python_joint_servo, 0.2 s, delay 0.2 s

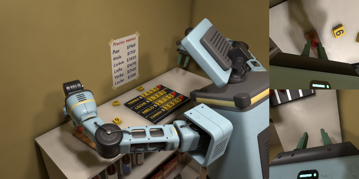R joints 128 34 -95 57 -62 94 -72, 614 -253 114, -5 34 -94, 99 13 0, 44. L joints 116 68 -80 75 -92 103 -16, 502 547 56, 0 0 -100, -38 -92 0, 23. Torso joints 443. Base. Camera -335 820 766, 70 -50 -52, -59 -81 -1
right.servo_j([2.228, 0.599, -1.663, 1.001, -1.082, 1.639, -1.252])
right.gripper.move(0.044)
left.servo_j([2.030, 1.193, -1.401, 1.306, -1.606, 1.804, -0.281])
left.gripper.move(0.023)
torso.move(0.443)
base.move(0.000, 0.000, 0.000)

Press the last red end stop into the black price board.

right.servo_j([2.238, 0.600, -1.661, 1.002, -1.081, 1.644, -1.249])
left.servo_j([2.102, 1.120, -1.417, 1.492, -1.523, 1.849, -0.182])
left.gripper.move(0.013)
torso.move(0.441)
